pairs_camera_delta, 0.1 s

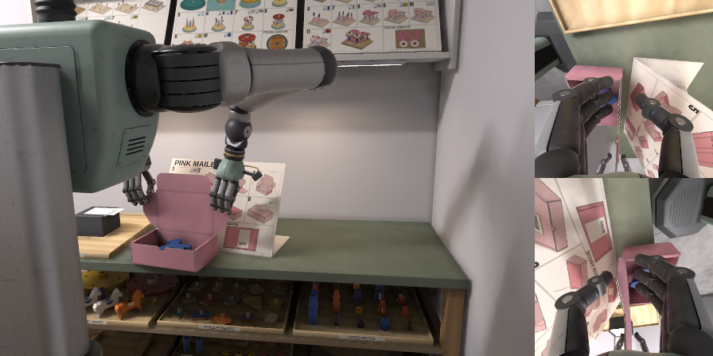R -123 81 1280, -17 95 27, -36 20 -91, 30, tips 0 -25 145, 23 23 147, 0 23 147, -23 23 147. L -394 64 1383, 22 97 12, 35 -19 92, 30, tips 0 25 144, 23 -23 146, 0 -23 147, -23 -23 146. Base. Camera 508, -2 -98 -21

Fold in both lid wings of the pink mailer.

R: position x=-2 y=+10 z=+4 rotation rx=+0.2 ry=+0.2 rz=+0.0 grip=+1 thumb thumb_x=+0 thumb_y=+0 thumb_z=+1 index index_x=+0 index_y=+0 index_z=+0 middle middle_x=+0 middle_y=+0 middle_z=+0 ring ring_x=+0 ring_y=+0 ring_z=+0 | L: position x=+3 y=+11 z=+3 rotation rx=+0.2 ry=-0.1 rz=-0.1 grip=+1 thumb thumb_x=+0 thumb_y=+0 thumb_z=+0 index index_x=+0 index_y=+0 index_z=+0 middle middle_x=+0 middle_y=-1 middle_z=+0 ring ring_x=+0 ring_y=+0 ring_z=+0 | base forward=+0 left=+0 turn_left=+0.0
